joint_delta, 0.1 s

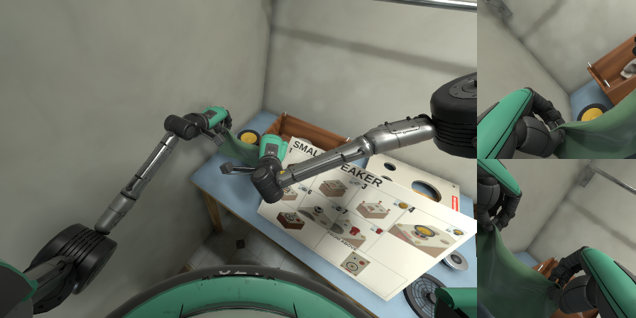R joints 90 27 -127 117 6 -95 128, 476 -98 180, 53 -10 -84, 81 -21 54, 0, tips 17 41 123, 23 57 125, 5 55 124, -10 43 56, -22 42 51. L joints 25 19 -29 95 29 -45 -1, 578 37 183, 35 -21 -91, -78 47 -41, 2, tips 15 -39 123, 21 -56 125, 5 -56 125, -12 -52 121, -28 -51 109. Torso joints 353. Base. Head 0 50. Camera 89 -11 626, 62 1 -79, 0 -100 -1

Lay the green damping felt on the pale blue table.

R476483498493490482509500t502523489i498488495m500489494r500500500l500500500 L476518501513511518491499t504477489i499516493m500508497r500501499l500500500 B500500500
